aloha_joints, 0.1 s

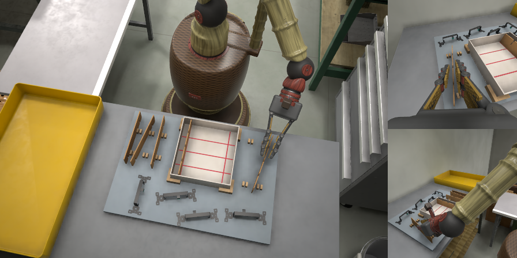R joints -56 -12 51 94 -79 45 -62, 512 374 909, 81 -3 -58, -4 -100 0, 16. Torso joints 23. Base. Camera 1030 310 1935, -44 -16 -88, -36 93 0
[-0.981, -0.215, 0.890, 1.638, -1.371, 0.785, -1.083, 0.12, 0.023, 0.000, 0.000, 0.000]

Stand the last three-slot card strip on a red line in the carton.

[-0.981, -0.207, 0.917, 1.634, -1.403, 0.779, -1.039, 0.12, 0.023, 0.000, 0.000, 0.000]
